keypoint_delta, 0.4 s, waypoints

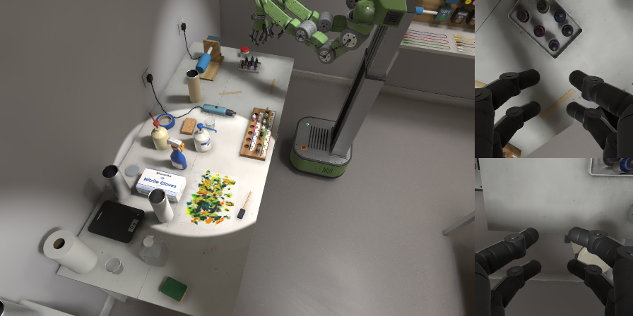R 269 1137 1809, -3 100 -1, -99 -3 15, 28, tips 19 -22 147, 18 22 147, -18 22 147, -18 -22 147. L 146 1091 1666, 0 100 0, 86 0 51, 28, tips 18 22 147, 18 -22 146, -18 -21 146, -18 22 147. Base. Camera 1328, 1 82 58, 100 -1 0

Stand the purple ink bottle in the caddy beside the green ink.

R501602500504500499495500501t500500500i500501499m500500500r500500500 L501625499504500502496500498t500500500i500500500m500500500r500500500 B500500500
